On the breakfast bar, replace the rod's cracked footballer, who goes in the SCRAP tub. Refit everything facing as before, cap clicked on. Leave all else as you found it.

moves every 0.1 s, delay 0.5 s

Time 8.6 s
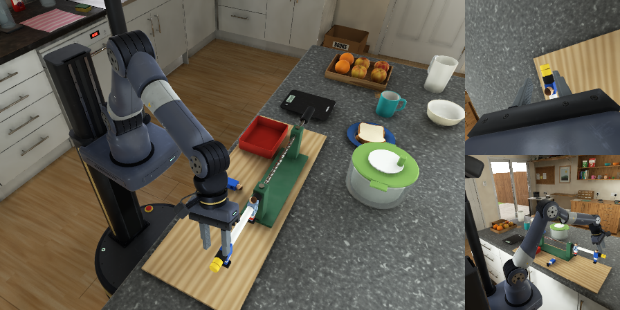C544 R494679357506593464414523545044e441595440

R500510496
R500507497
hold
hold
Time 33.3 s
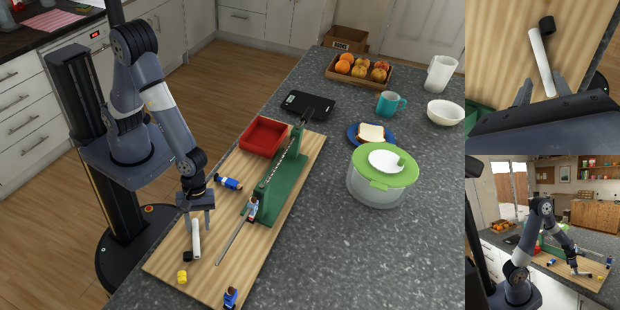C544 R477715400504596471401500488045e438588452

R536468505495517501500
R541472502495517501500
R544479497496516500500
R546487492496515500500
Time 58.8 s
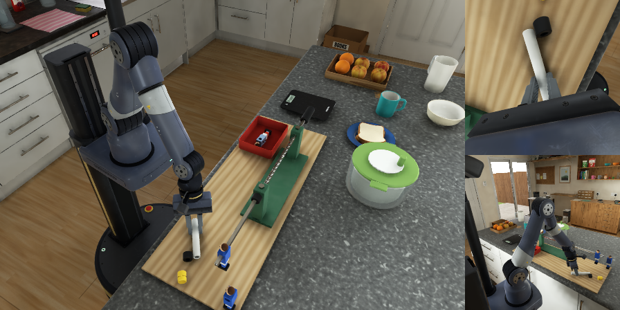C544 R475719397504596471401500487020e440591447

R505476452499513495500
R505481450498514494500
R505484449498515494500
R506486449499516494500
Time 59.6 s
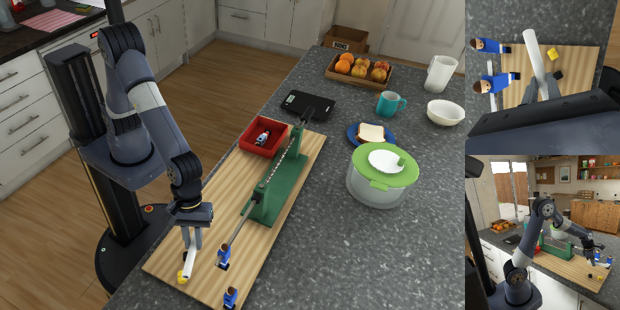C544 R479696363506594468403513522020e435592441

R512496488499506497500
R511498502499503499500
R506498506
hold
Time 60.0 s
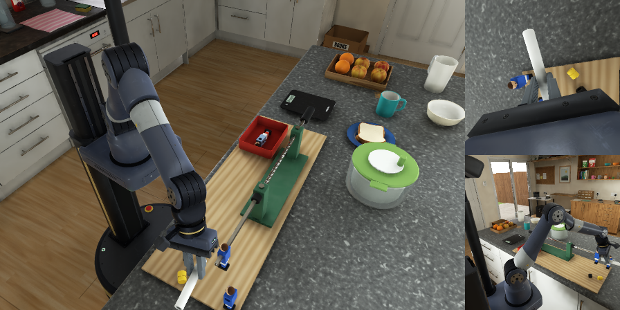C544 R483693345506594465410520540020e439600430

hold
hold
R502500504
R504501508
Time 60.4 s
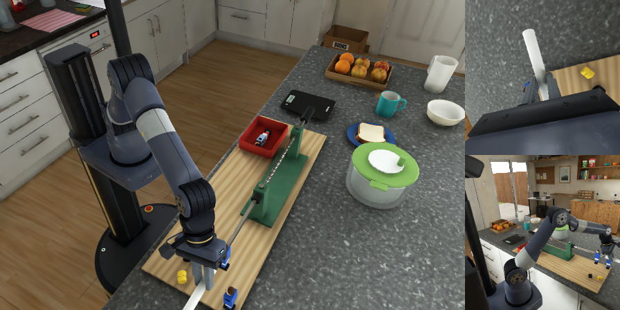C544 R488692342505593464413522545020e442603429

R504500509
R502499507
R501499504
hold
hold
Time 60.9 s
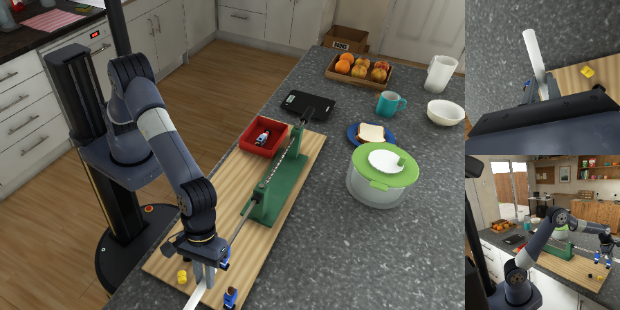C544 R488692343506593464413522545020e442602430

hold
R503499508
R507499517
R513499527
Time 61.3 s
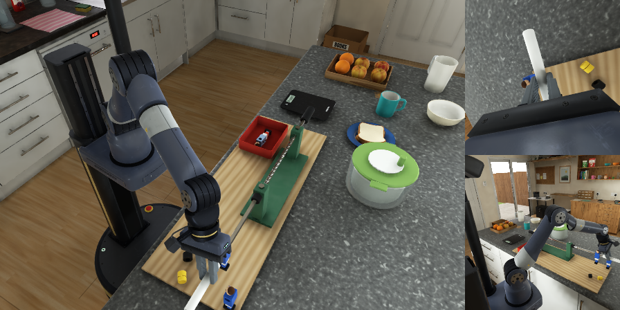C544 R490692346506593464413522545020e443602431

R518500535
R520500539
R521500541
R521500541
R520500540
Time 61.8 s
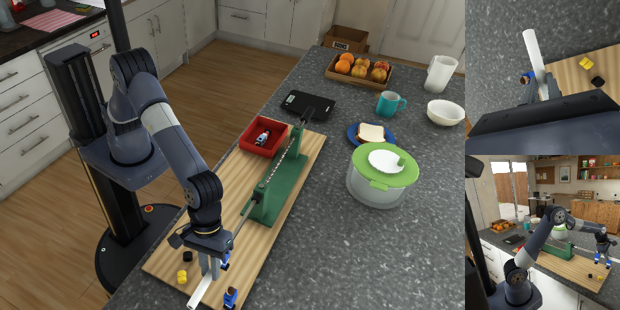C544 R492692350505593464413522545020e443600434

R519500537
R517500534
R513500526
R509500519
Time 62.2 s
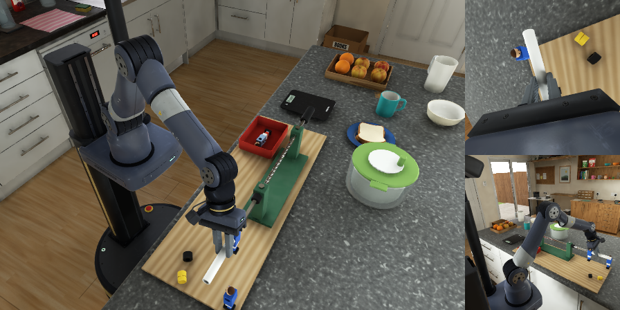C544 R501692368505593464413522545020e446596443

R506500512
R504500508
hold
R500500501500500499524
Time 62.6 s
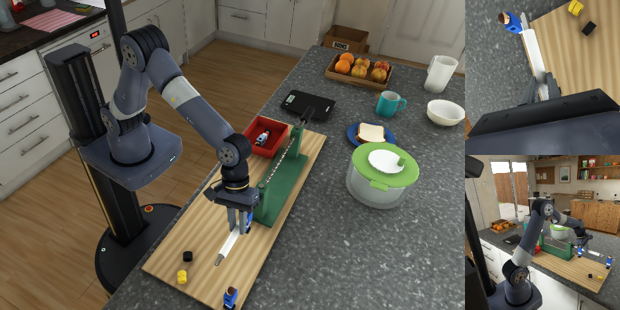C544 R509692383505593464413522545020e448594450

hold
hold
hold
hold
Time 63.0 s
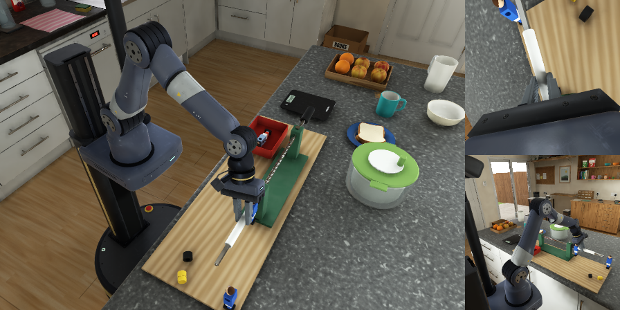C544 R511692388505593464413522545020e449594451

hold
hold
hold
hold
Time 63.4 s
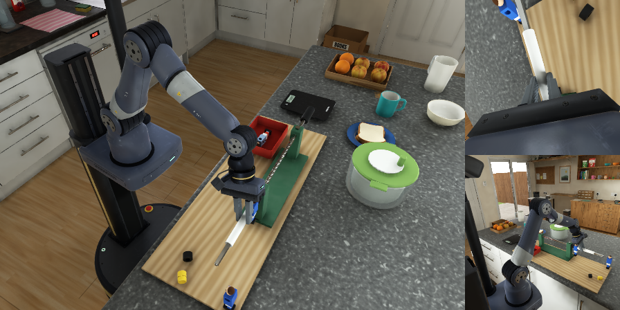C544 R511692388506593464414523545020e449593452

hold
hold
hold
R498490498501500501500
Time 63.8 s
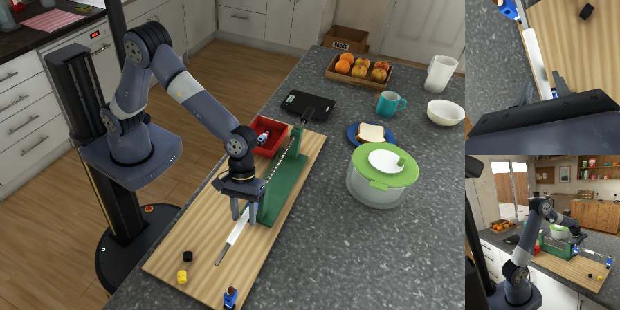C544 R511693388506593464414523545044e449593452

R496482493501500502500
R493479478502500503500
R491481463504500505500
R490487452505500507500
R490495448505500507500
R490502446505500506500
R489508447504500506500
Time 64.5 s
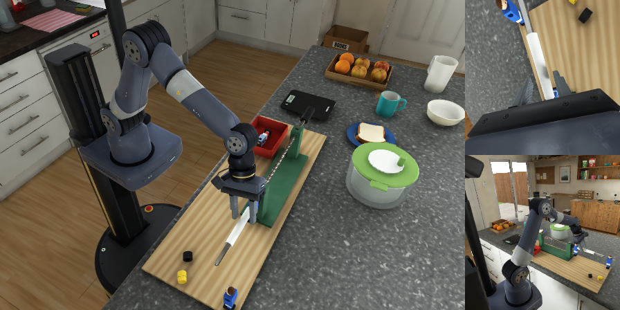C544 R510687384503594466413520545044e448593450

R490517453503499505500
R491524459502499503500
R493524472501500502500
R495520485
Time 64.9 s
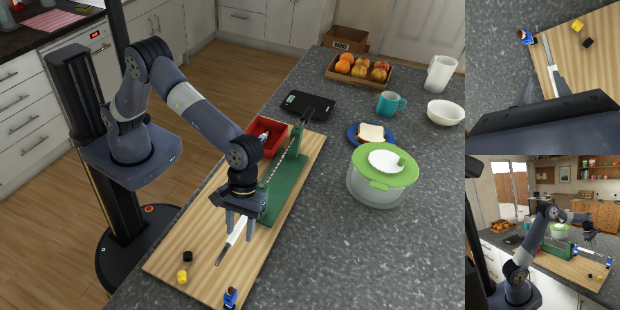C544 R507683364495596472412508546044e453604435

R497511494
R499503499
hold
hold
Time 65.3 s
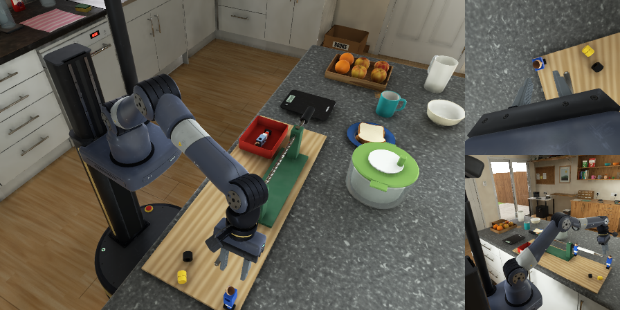C544 R503692345489597478411500546044e457620421

hold
hold
hold
R499499501
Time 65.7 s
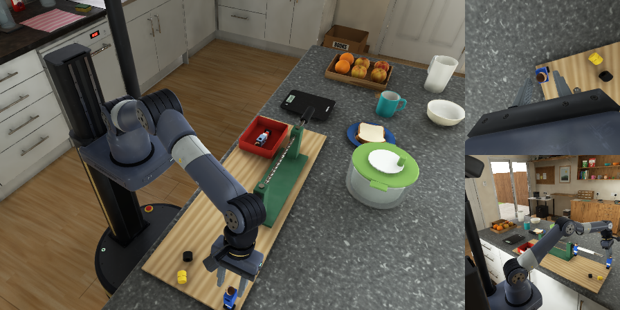C544 R503696342488597477411500546044e457622420

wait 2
R499506499
R498512498
R498515497
R498515497
R498512498
R498507499
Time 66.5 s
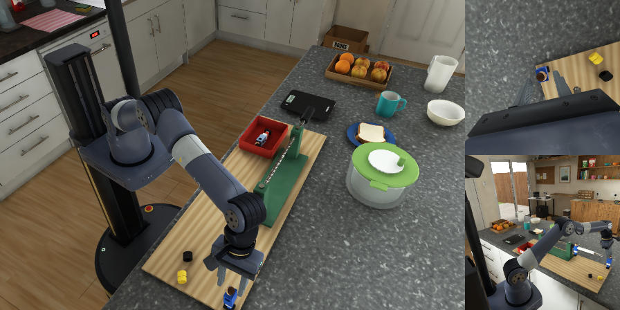C544 R503696342488597477411500546044e457622420

R498503500
R499501500
hold
R499499500500499500460
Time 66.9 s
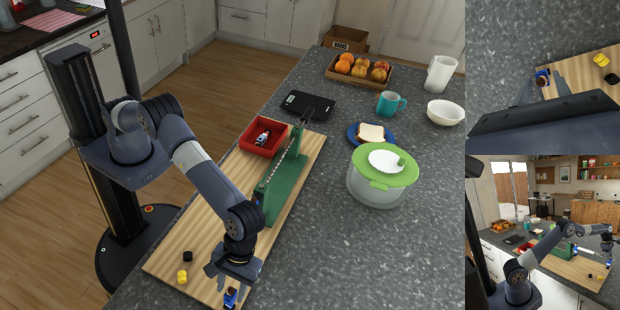C544 R502703341488597477411500546044e458625418

R499499501500499500460
R499499501499500500460
hold
hold
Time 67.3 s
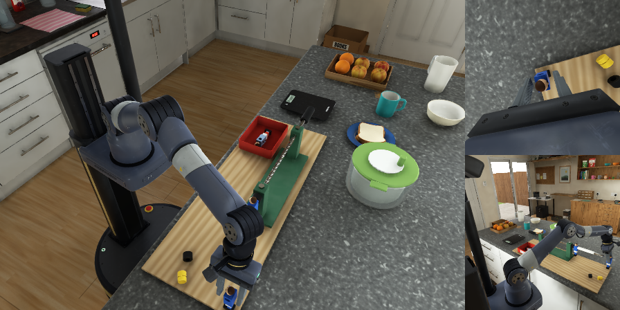C544 R502705340488597477411500546044e458626418

hold
hold
hold
R498493501
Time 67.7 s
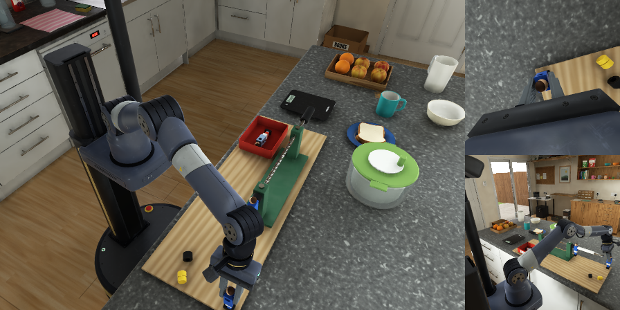C544 R502705340488596476411500545023e458625418

R497486502
R491479504
R484476507
R477478511
R474484515501501500500
R480491515
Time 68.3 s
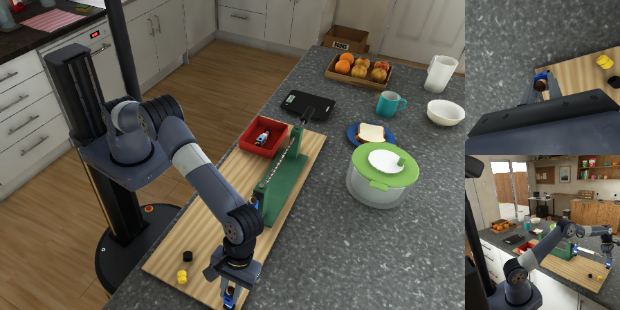C544 R502703340488596476411500545022e457624419

R489496512
R495499507500500500500
hold
hold
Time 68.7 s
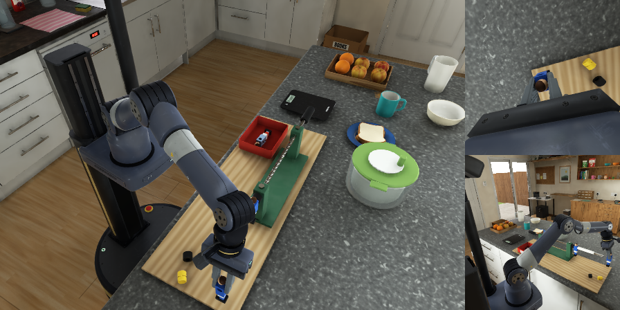C544 R494694344488596476411500545022e451612424

hold
R502499505
R504499508
R504498509
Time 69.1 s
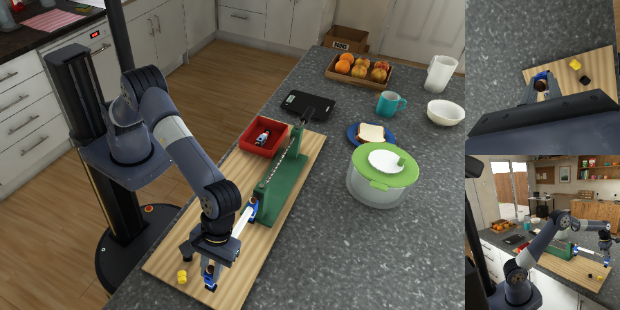C544 R490693348488597477411500546022e449609426

R502499507
R501499504
hold
hold
hold
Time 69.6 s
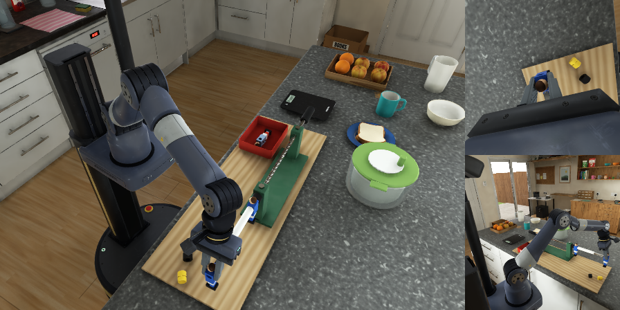C544 R491693350488597477411500546022e449608427

hold
R502499507
R506499514
R510499521
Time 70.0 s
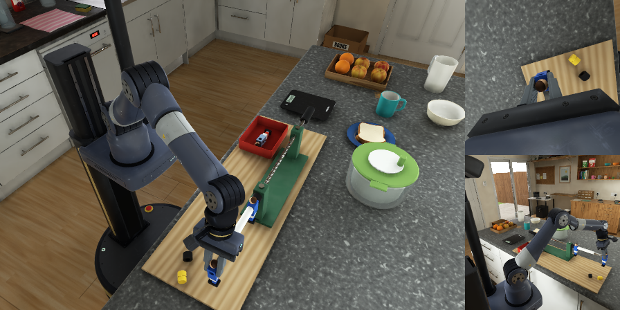C544 R492693351488597477411500546022e449608428

R512499524
R510499522
R507499516
R504499510
R503499507
R501499504
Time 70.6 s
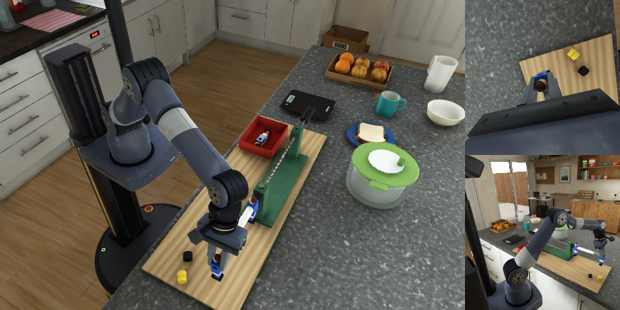C544 R496693359488597477411500546022e451605432

R500499502500500500526
hold
hold
hold
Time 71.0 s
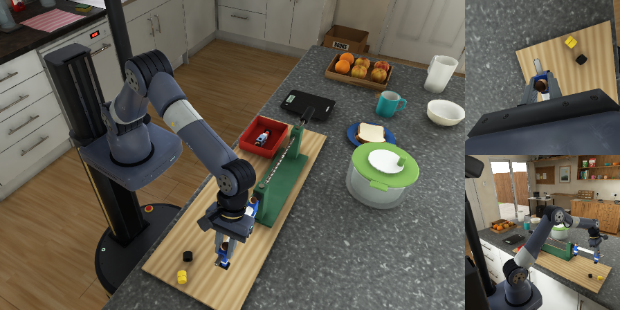C544 R498693364488597477411500546022e451604435

hold
hold
hold
hold
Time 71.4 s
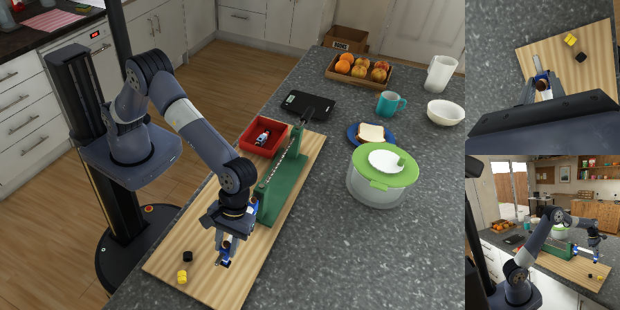C544 R499693365488597477411500546039e451604435

hold
R500491502
R500481505
R497472509500497500500
R492468511500493500500
R484474513499489500500
R478486513499485500500
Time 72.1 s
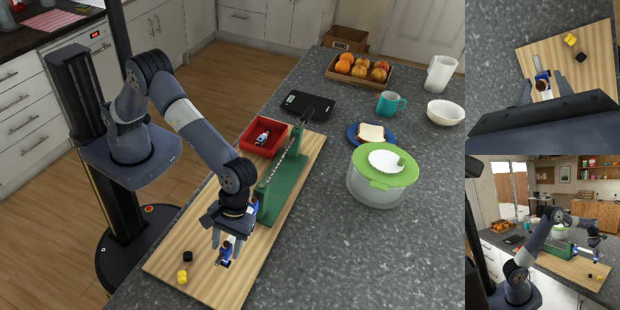C544 R499691365488597477411500546048e451603436

R474498513499483500500
R473509512499483500500
R473521511499483500500
R473529509499484501500
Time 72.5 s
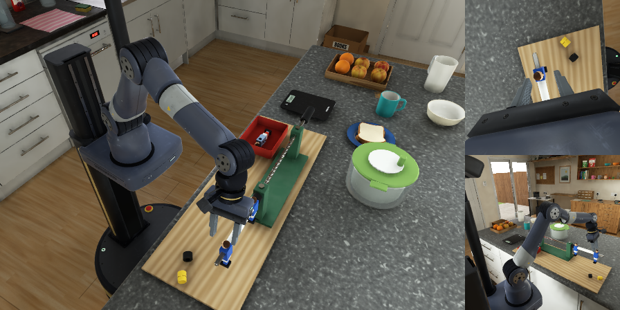C544 R496680369490596475407500537048e445596442

R473537508499485501500
R475542507499486500500
R479543505500489500500
R483542502500492500500
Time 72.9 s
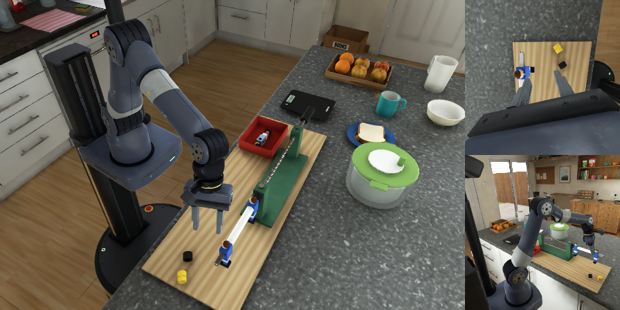C544 R485683374498596472401501512048e436589448

R490533500500495500500
R494523499
R498511499
R499502500
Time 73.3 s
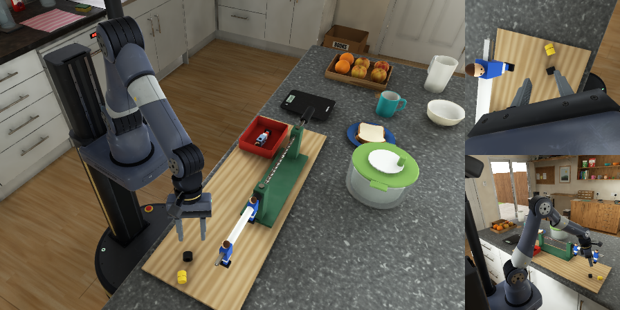C544 R474701377503596471400500491048e434589446

hold
hold
R500506498
R500513496
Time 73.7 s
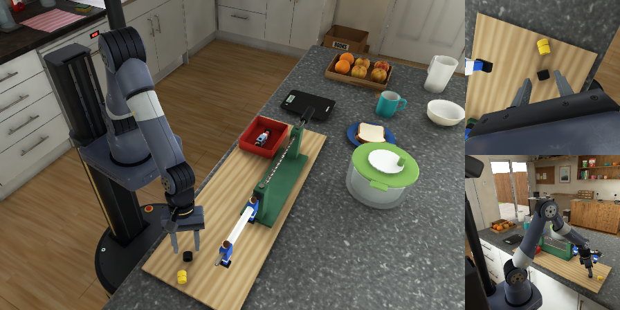C544 R471712376504596471401500487048e436593441

R500516495
R500514496
R500511497
R500508498
hold
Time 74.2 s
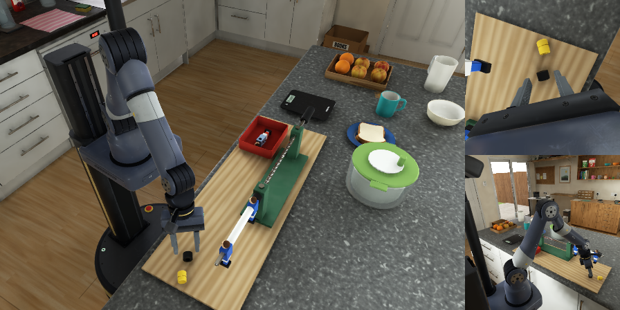C544 R471714376504596471401500487048e437594439

hold
R499499501500501500460
R499500501500501500460
R500500500500500500460
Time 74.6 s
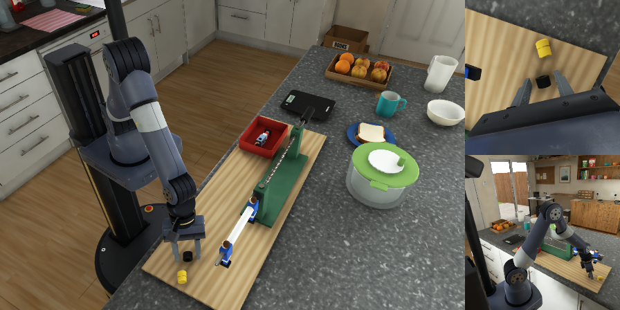C544 R472719374504596471401500487048e439597435

R500500500500500500466
hold
R499499501
hold
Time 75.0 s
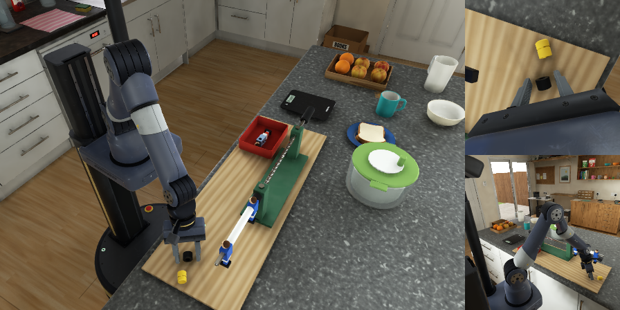C544 R472720374504596471401500488039e439597435

hold
hold
R499492500499501499500
R498483498499504498500
R497472495499512496500
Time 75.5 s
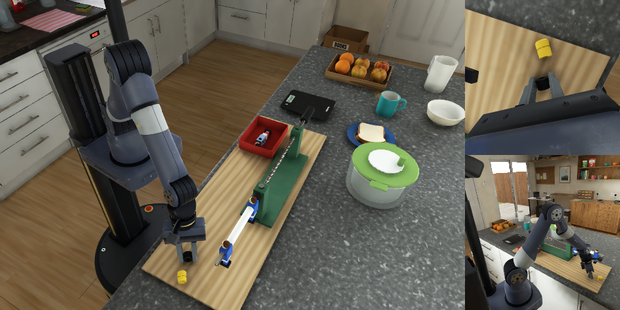C544 R472720374504596471401500488026e439597435

R497466489499521492500
R502463479498530489500
R510464470498534487500
R520469464498527490500
R527476463498517494500
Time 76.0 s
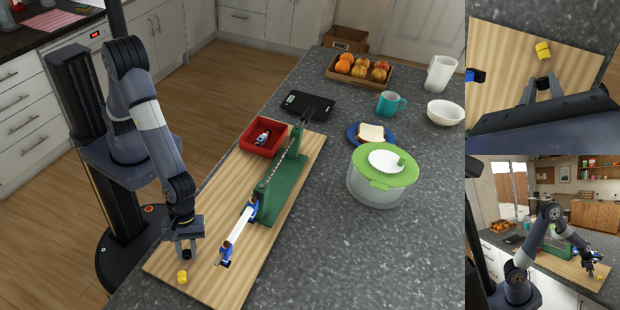C544 R471713373504595470400503496026e437594438

R530483467499508497500
R530487473
R524492483
R517495492
